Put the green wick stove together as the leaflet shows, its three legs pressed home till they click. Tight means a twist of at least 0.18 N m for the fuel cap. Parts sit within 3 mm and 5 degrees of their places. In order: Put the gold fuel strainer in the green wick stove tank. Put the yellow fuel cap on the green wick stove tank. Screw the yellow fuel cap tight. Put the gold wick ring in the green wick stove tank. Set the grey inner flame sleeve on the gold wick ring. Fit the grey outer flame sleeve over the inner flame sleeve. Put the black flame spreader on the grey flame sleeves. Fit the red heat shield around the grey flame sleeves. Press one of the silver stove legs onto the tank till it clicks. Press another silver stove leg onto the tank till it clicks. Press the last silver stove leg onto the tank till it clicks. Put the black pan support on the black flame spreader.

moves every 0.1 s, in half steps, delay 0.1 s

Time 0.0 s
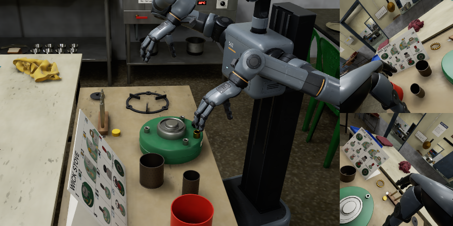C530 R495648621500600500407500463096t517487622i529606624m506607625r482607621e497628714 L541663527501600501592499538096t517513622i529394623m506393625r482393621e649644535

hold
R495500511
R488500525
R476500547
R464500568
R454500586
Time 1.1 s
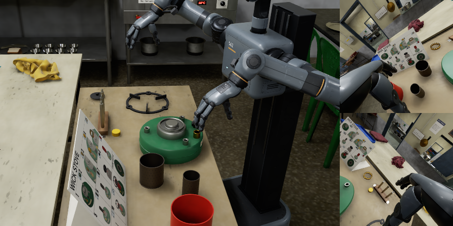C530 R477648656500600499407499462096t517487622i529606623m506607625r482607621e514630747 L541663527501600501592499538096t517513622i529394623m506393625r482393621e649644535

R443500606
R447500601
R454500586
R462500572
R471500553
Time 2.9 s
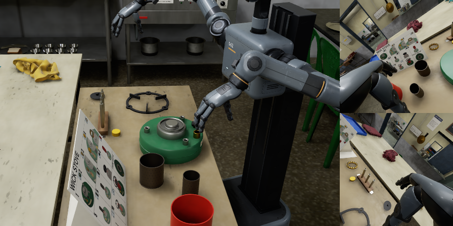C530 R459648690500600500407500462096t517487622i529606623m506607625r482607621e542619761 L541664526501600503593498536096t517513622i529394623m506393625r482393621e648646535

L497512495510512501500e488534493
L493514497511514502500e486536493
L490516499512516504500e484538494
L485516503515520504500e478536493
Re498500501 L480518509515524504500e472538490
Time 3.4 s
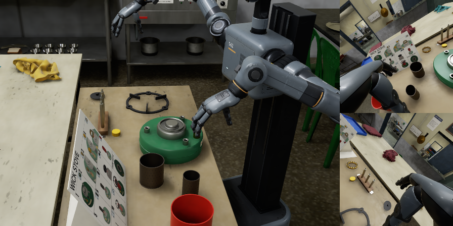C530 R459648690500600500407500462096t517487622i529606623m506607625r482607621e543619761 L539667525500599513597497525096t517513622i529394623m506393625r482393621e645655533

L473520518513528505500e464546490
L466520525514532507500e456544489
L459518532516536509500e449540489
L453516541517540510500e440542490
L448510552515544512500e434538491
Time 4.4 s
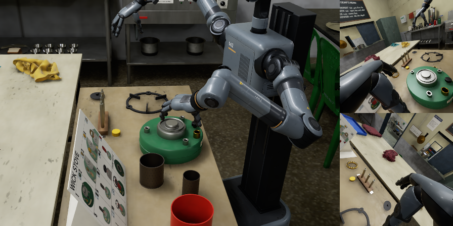C530 R459648690499600500407500462096t517487622i529606623m506607625r482607621e542619761 L516674550503593538586517453096t517513622i529394623m506393625r482393621e613673529

L446478606506560523500e399492511
L451472613504564524500e395482516
L456470617501564523500e394472521
L462468619500564522500e395460527
L471468618498562523500e404456533
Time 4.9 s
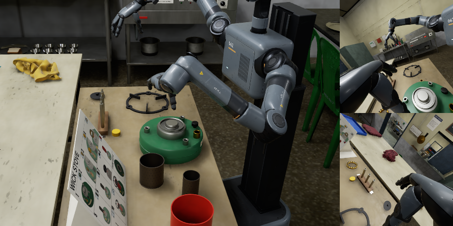C530 R459648690500600500407500462096t517487622i529606623m506607625r482607621e542619761 L502668580508592538541532414096t517513622i529394623m506393625r482393621e584669532

L482468616496560522500e409448540
L491470615495558521500e418442543
L496474609493556519500e425430546
L501478601492554517500e434428549
L505480593490552517500e439428556
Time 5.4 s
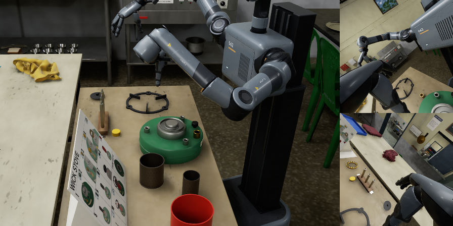C530 R459648690500600500407500462096t517487622i529606623m506607625r482607621e542619761 L497660611510595529482531407096t517513622i529394623m506393625r482393621e560654543

L509482585488548515500e450430558
L513486576489542512500e459432557
L513488569489540512500e469432557
L512492557489536512500e475440553
L512494550490532509500e483446550
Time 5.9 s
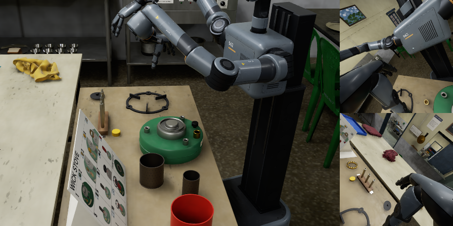C530 R459648690500600500407500462096t517487622i529606623m506607625r482607621e542619761 L499656632507599516440517422096t517513622i529394623m506393625r482393621e547635559

L511494541490528507500e488446549
L509496535490524507500e492450546
L507496529490520507500e497460538
L507496524492518506500e497466536
L505496518493514504500e500472529
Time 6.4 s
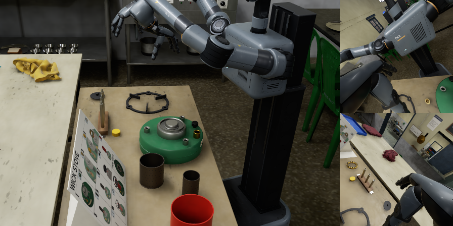C530 R459648690500600500407500462096t517487622i529606623m506607625r482607621e542619761 L502655643503600505421505439096t517513622i529394623m506393625r482393621e543621572

L505496514495510503500e501476523
L503498508497506502500e501484516
L501500504498504501500e501490509
L501500502498502501500e501496504
hold
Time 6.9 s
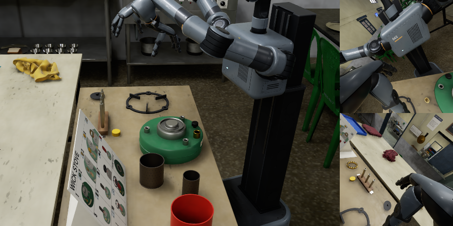C530 R459648690500600500407500462096t517487622i529606623m506607625r482607621e542619761 L503654646500600500416500446096t517513622i529394623m506393625r482393621e543616577

hold
hold
hold
hold
Lr501513502
Lr504545493
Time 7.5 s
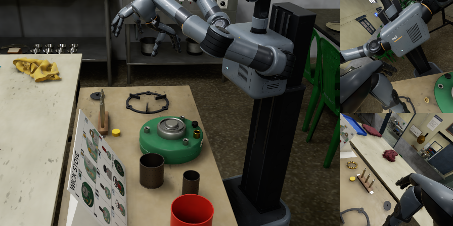C530 R459648690500600500407500462096t517487622i529606623m506607625r482607621e542619761 L503654646500600500415500447096t517513622i529394623m506393625r482394621e544616577

Lr505560469
Lr503546451
Lr501520456
Lr500504477
hold
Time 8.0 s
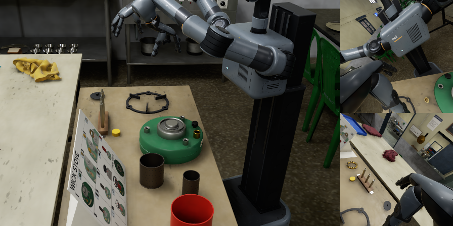C530 R459648690500600500407500462096t517487622i529606623m506607625r482607621e542619761 L503654646500600500415500447096t517513622i529394623m506393625r487460571e544616577

Lt500499500i500501500m500501500r500500497
L500510500t500494502i499506501m500507500r500500499
L502526499t500488502i499511501m500512500
L503550498t500486501i499514501m500512500
L503568498t500489500i499512500m500512500e496524483
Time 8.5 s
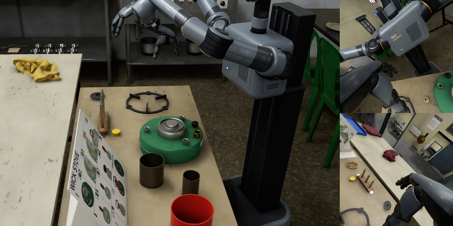C530 R459648690500600500407500462096t517487622i529606623m506607625r482607621e542619761 L503658646500600500416500446084t517504624i528404625m506402625r487460567e543617577

L503588498t500491499i499511500m500512500e494530484
L505604497t500489500i499511500m500512500e493540483
L505614497t500492500i499506500e492548484
L504614495t500490500i500503500m500503500r500500499e492546488
L507616496t500499500i500502500m500502500r500500499e493550490
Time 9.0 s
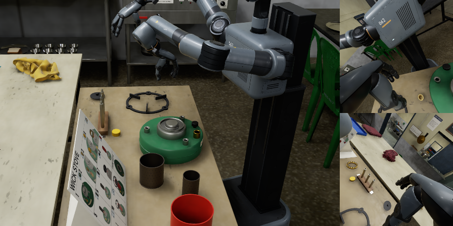C530 R459648690500600500407500462096t517487622i529606623m506607625r482607621e542619761 L504685645500600500415500447052t517488624i527419625m506419625r487460567e541627573

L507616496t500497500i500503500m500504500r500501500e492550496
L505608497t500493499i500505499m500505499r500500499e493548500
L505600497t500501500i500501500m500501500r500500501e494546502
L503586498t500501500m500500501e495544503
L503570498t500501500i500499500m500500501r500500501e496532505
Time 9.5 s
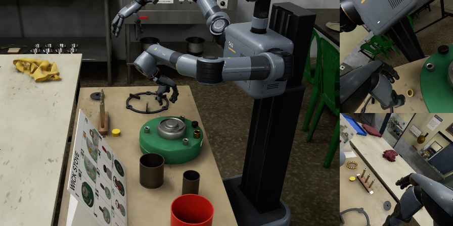C530 R459648690500600500407500462096t517487622i529606623m506607625r482607621e542619761 L506714645501600500415501447044t517483623i526423625m506423624r487460567e539640572

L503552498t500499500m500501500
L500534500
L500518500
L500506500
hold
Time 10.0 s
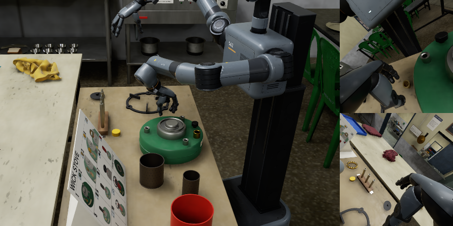C530 R459648690500600500407500462096t517487622i529606623m506607625r482607621e542619761 L506724644500600500415500447044t517483623i526423624m506423625r487460567e539647573

hold
hold
L507500496497506499500
L514502493496516498500
L520504491496526498500
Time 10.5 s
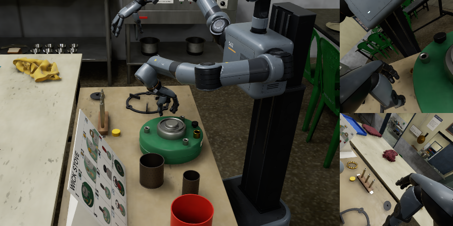C530 R459648690500600500407500462096t517487622i529606623m506607625r482607621e542619761 L507724644500600499414500449044t517483623i526423624m506423625r487460567e539646573

L524506489493532497500
L528506488491540497500e492496524
L528506488491546497500e491492530
L528506488491548497500
L528504488490544499500
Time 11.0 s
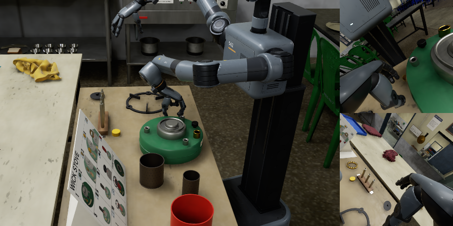C530 R459648690500600500407500462096t517487622i529606623m506607625r482607621e542619761 L514726641501600493401500483044t517483623i526423624m506423625r487460567e537646578

L527504489491536501500
L524504489493528500500
L519504492494522499500
L513502494497514499500
L508502497
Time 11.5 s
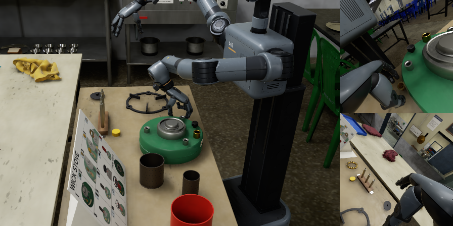C530 R459648690500600500407500462096t517487622i529606623m506607625r482607621e542619761 L520727638498599487401500512044t517483623i526423624m506423625r487460567e537645581

L503500498500502500500
Le498494504
hold
hold
L506508498500502500500
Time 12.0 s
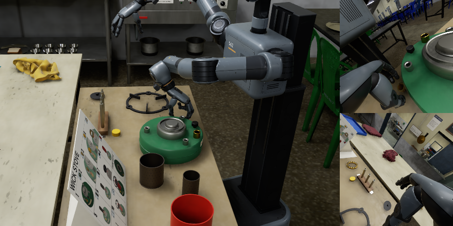C530 R459648690500600500407500462096t517487622i529606623m506607625r482607621e542619761 L521727637498599487401500514044t517483623i526423624m506423625r487460567e537644581

L511518495
L513528494500504500500
L510534493t500498500i500502500m500503500
L506530498499504498500t500495500i500504500m500505500
L500522500i500504500m500505500
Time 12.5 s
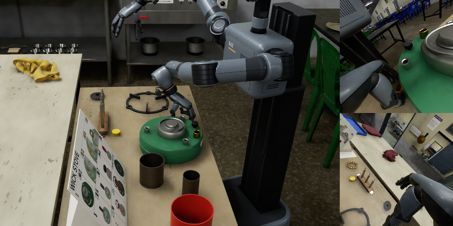C530 R459648690500600500407500462096t517487622i529606623m506607625r482607621e542619761 L523734636498599486401500516041t517482624i526424624m506425625r487460567e537647581

L500512500t500496500i500504500m500505500
Lt500496500i500504500m500505500
Li500504500m500505500
Lt500496500i500504500m500505500
Lt500496500i500504500m500505500
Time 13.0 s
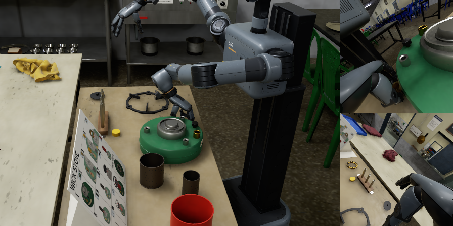C530 R459648690500600500407500462096t517487622i529606623m506607625r482607621e542619761 L523736636498599486401501517028t517476624i526430624m506433625r487460567e536649582

Lt500496500i500504500m500505500
Lt500496500i500504500m500506500
Lt500496500i500504500m500506500
Lt500496500i500504500m500506500
Lt499498500i500504500m500506499
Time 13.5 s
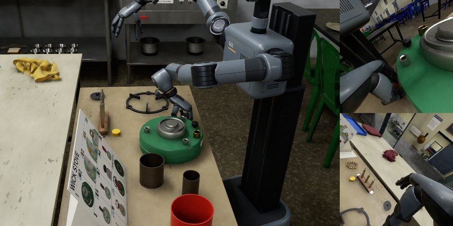C530 R459648690500600500407500462096t517487622i529606623m506607625r482607621e542619761 L523736636498599486401501517015t517471624i525436624m506442625r487460567e536649582

Li500499500m500502499
Lt500494498i500501499m500502498r500500499
Lt501489497i500503499m500503498r500500497
Lt501489497i500505499m500504498
Lr500500497
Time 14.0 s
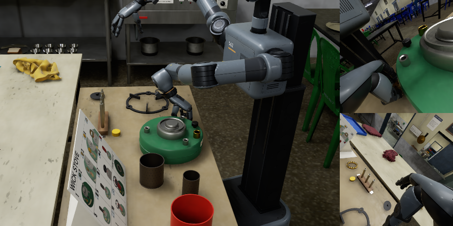C530 R459648690500600500407500462096t517487622i529606623m506607625r482607621e542619761 L523736636498599486401501517011t517468623i525436625m506444624r487460565e536649582

Li499507498m500504499r500500497
L500496500r500500497
L500480500r500500497e499480496
L500460500
L501432502r500500497
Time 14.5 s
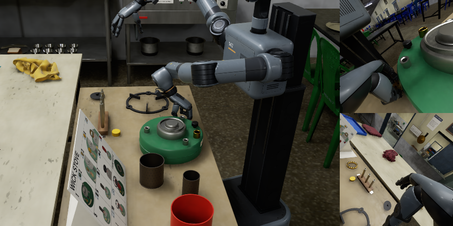C530 R459648690500600500407500462096t517487622i529606623m506607625r482607621e542619761 L523733636498599486401501517011t517468623i525437624m506445624r487460560e536648581

L502410499500494500500
L504402485503474498500e516448456
L509410470507456496500t502491497r500499499e527450433
L513434448508446494500e542464412
L518460427509440496500e558476396
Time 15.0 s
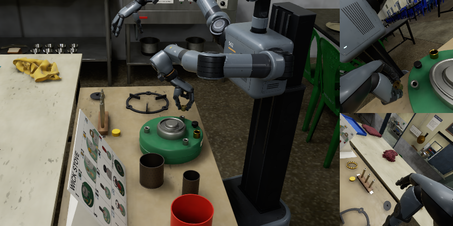C530 R459648690500600500407500462096t517487622i529606623m506607625r482607621e542619761 L524710632502599489400501495011t517468623i525437624m506445624r487459558e540635571

L521482416509438496500r500499499
L522496415509438496500
L524500414511440498500
L523500417509442499500e603490416
L524500421509444499500e606486431
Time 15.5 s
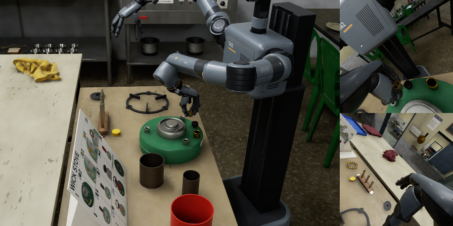C530 R459648690500600500407500462096t517487622i529606623m506607625r482607621e542619761 L530707611507600501418506442010t518468623i525437624m506445624r487458557e561632543

L522500425508446502500e609486443
L520504433507454503500
L517506443506464501500
L510514464503476501500
L505522482502486499500
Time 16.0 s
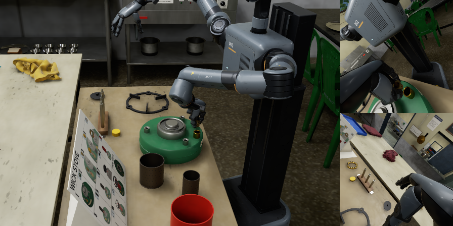C530 R459648690500600500407500462096t517487622i529606623m506607625r482607621e542619761 L535708593504599510450510414010t518468623i525437624m506445624r487458557e587630529

L500516493500492500500
hold
hold
Lt500492498m500501499r500499500
Lt500494499i500505499
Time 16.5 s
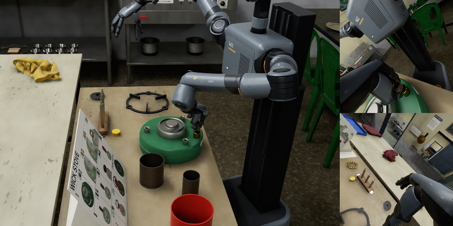C530 R459648690500600500407500462096t517487622i529606623m506607625r482607621e542619761 L535710592503599510454510412010t518468623i525437624m506445624r487458557e590631528

L499506503501500502500
L499512506503500501500m500501500
L501512504
L500510500
L502510499501500502500
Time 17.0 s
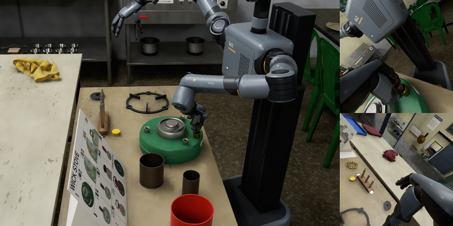C530 R459648690500600500407500462096t517487622i529606623m506607625r482607621e542619761 L535712593503599511454511412011t517469623i525437625m506445625r486457557e590632528

L500508500
L500504500
Lt501492498i500506498
Lt501491498m500502499
Lt501490497
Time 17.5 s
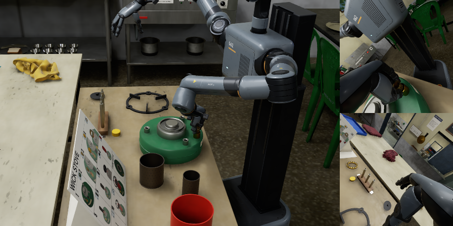C530 R459648690500600500407500462096t517487622i529606623m506607625r482607621e542619761 L535713593502599512454511412011t517469623i525437624m506445624r486457557e590632528

Lt501493498i500505499
Lt500498500i500502500m500501500
Lt500501500i500499500m500499500
Lt500501500
Lt500502500i500498500m500497500
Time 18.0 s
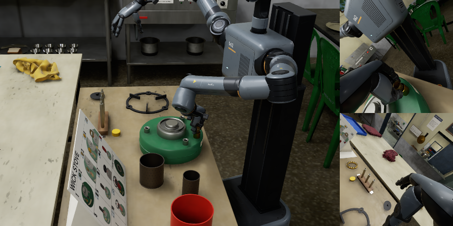C530 R459648690500600500407500462096t517487622i529606623m506607625r482607621e542619761 L535713593502599512454511412013t517470624i525436625m506444624r486457557e590632528

Lt500503500i500498500m500497500
Lt500506500i501495500m500493500r500501502
Lt501512500i501489500m500485500r500501505
Lt501512500i501491500m500486500r500502506
L500500500t500505500i500496500m500490500r500502506
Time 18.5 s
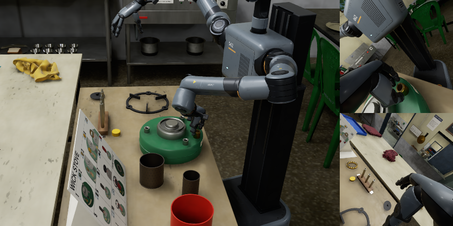C530 R459648690500600500407500462096t517487622i529606623m506607625r482607621e542619761 L535714593502599512454511412033t517479624i526427625m506432624r487458560e590632528

Lr500501505
Lt499498500
hold
Lt500499500r500500501
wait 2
L501482497500498500500
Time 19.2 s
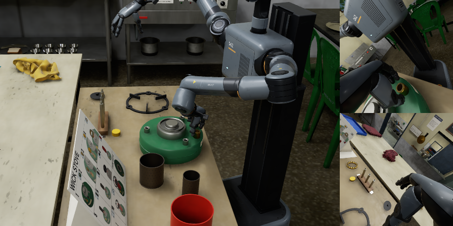C530 R459648690500600500407500462096t517487622i529606623m506607625r482607621e542619761 L535714593502599512454511412039t517481624i526426625m506425624r487460567e590632528

L501466490500494500500t500503500i500497500m500497500
L497466463497480499500t500508500i501491500m500492500
L493478432497466499500t500514500i501486500m500487500e559480494
L490486410497452499500t500515500i501485500m500485500e572482495
L491492400496444501500t500511500e574486498
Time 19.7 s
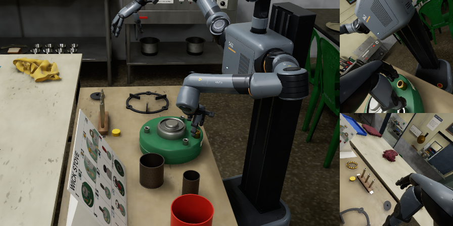C530 R459648690500600500407500462096t517487622i529606623m506607625r482607621e542619761 L534707583500599510471510405060t517491624i527414625m506414625r487460567e598629527

L491494400494442499500m500495500
L489494401496444498500
L488494400496442498500
L489494401494442499500
L489494401496442498500
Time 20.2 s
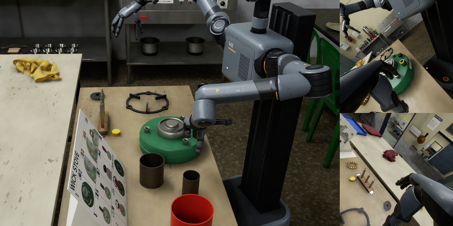C530 R459648690500600500407500462096t517487622i529606623m506607625r482607621e542619761 L530706555498600505525506403076t517500624i528407625m506407625r487460567e615627528

L489494401496442498500
L490494406496446498500
L490496410496450498500
L491502422498456497500
L493510440498466497500
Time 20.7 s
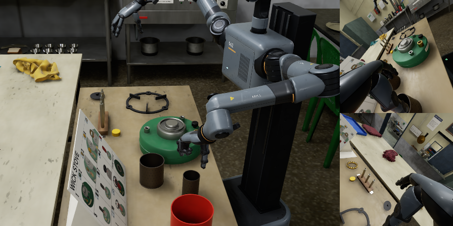C530 R459648690500600500407500462096t517487622i529606623m506607625r482607621e542619761 L527705530499600501569501427076t517500624i528407625m506407625r487460567e623626529

L494520463499478498500
L496524483498488501500
L499516496498494501500
hold
hold
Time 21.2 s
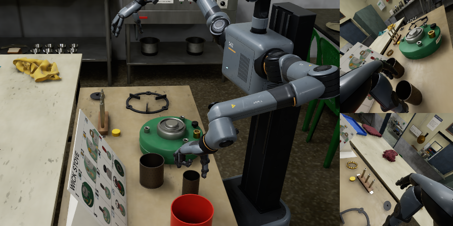C530 R459648690500600500407500462096t517487622i529606623m506607625r482607621e542619761 L526709523500600500579500439076t517500624i528407625m506407625r487460567e622627529

hold
hold
R501500494497500499500
R503500483492498498500
R505500468486496497500
R507498449478496496500
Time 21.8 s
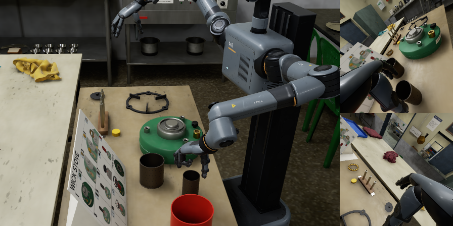C530 R459648688500600496408499461096t517487622i529606623m506607625r482607621e542619761 L527709523500600500579500439076t517500624i528407625m506407625r487460567e623627529

R509494431468494492500
R513490416460492491500
R518482406453494488500
R523472395444494482500
R525460391437496478500
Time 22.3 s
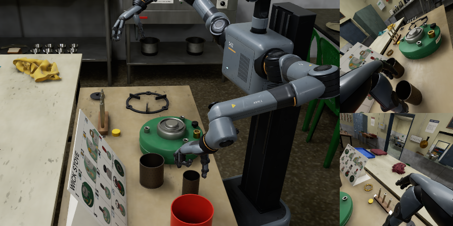C530 R463644665510592463410492457096t517487622i529606623m506607625r482607621e536623760 L526709523500600500579500439076t517500624i528407625m506407625r487460567e623627529

R525448391432498471500
R524434392426500465500e462528487
R518424398422504456500e463524484
R508416412421510447500e461530481
R491418426421514437500e457540479
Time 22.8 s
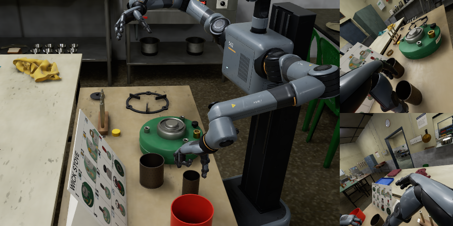C530 R470626635532543416408495462096t517487622i529606623m506607625r482607621e526630757 L526709523500600500579500439076t517500624i528407625m506407625r487460567e623627529

R473428439424516426500e453540469
R460442448427518417500e452544465
R461458449432518410500
R470474448438518404500e451550453
R480498446446514399500e454556446
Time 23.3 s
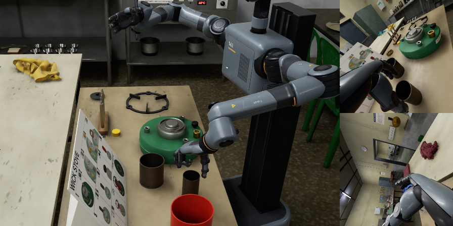C530 R461607619519460410415539465096t517487622i529606623m506607625r482607621e513641748 L526709523500600500579500439076t517500624i528407625m506407625r487460567e623627529

R490534442459512393500e455558436
R489560445468514384500e460550438
R468564466469520376500e467530440
R440556497468528377500e476510454
R431542523465536384500e483492468
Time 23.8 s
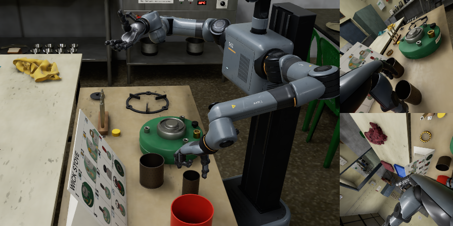C530 R452618608449446433480583449096t517487622i529606623m506607625r482607621e503654733 L527709523500600500579500439076t517500624i528407625m506407625r487460567e623628529

R439542531462542390500e485486471
R458542531464544396500e488486475
R475544527466544400500e489480476
R494546523470544402500e490480478
R509540520472544405500e489484473 Le496494501
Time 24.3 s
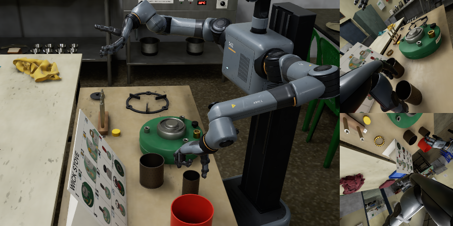C530 R438632617404508472527554420096t517487622i529606623m506607625r482607621e499651726 L526709523500600500579500439076t517500624i528407625m506407625r487460567e623627529

R524536518476546410500e488484472
R534530515480546417500e492480477
R542526513483544422500e492486477
R547514509488544429500e493486478
R552514509493542432500e495488479
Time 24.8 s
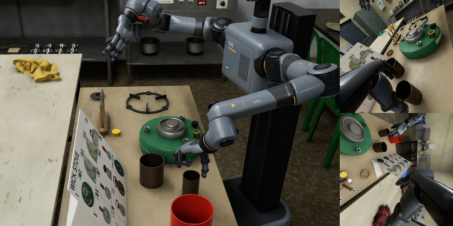C530 R448644622433574500517515403096t517487622i529606623m506607625r482607621e497647719 L527709523500600500579500439076t517500624i528407625m506407625r487460567e622626529

R549504508496538440500e496484483
R542502505496538447500
R526506499494538456500
R504514492491538462500
R484520487488538472500
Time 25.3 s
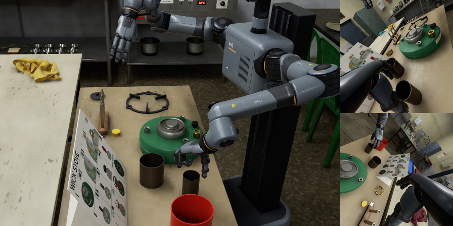C530 R460646623479597510487508401096t517487622i529606623m506607625r482607621e495644715 L527709523500600500579500439076t517500624i528407625m506407625r487460567e622627529

R472524483487536480500
R467526484487532485500
R469524487488528489500
R476518490490522492500e500508500
R483512492492516496500e499500503
